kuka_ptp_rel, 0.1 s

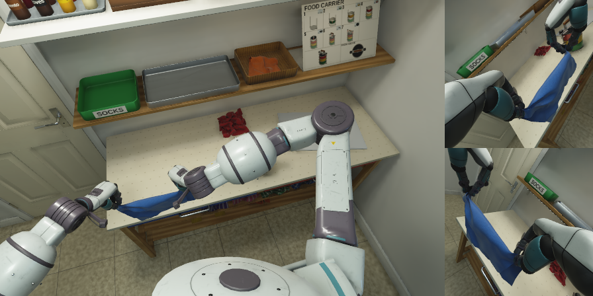R joints 118 30 -108 129 49 -68 86, 557 70 1095, 8 -1 -100, 91 42 7, 0, tips 23 51 151, 30 70 154, 6 71 154. L joints 89 86 -77 131 69 -51 25, 555 335 1107, 8 1 -100, -90 43 -7, 0, tips 21 -49 155, 30 -66 156, 5 -62 155. Torso joints 531. Base. Camera 49 21 2036, 56 -14 -81, -27 -96 -2

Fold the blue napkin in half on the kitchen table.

R: PTP_REL {A1 -0.32, A2 0.16, A3 -0.21, A4 -0.03, A5 -0.47, A6 0.45, A7 -0.40}
L: PTP_REL {A1 -0.14, A2 0.21, A3 -0.06, A4 -0.05, A5 0.05, A6 0.25, A7 -0.22}
